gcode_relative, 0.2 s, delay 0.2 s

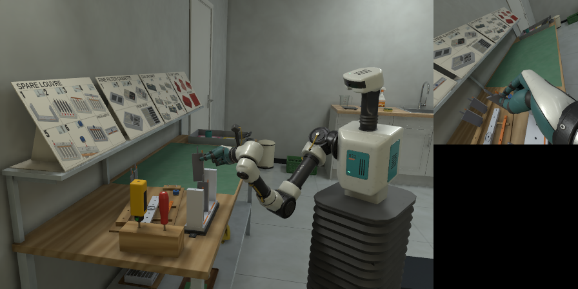R 512 -440 218, 61 -71 -36, -76 -65 -1, 0, tips 15 38 124, 17 52 126, 7 45 63, -10 43 56, -22 41 51. Base. Camera 1362 501 580, -68 -69 -23, -72 70 2

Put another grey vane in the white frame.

G91 G1 X-10.3 Y7.5 Z-20.4 A-1.2 B-0.6 C-5.4 S0.0
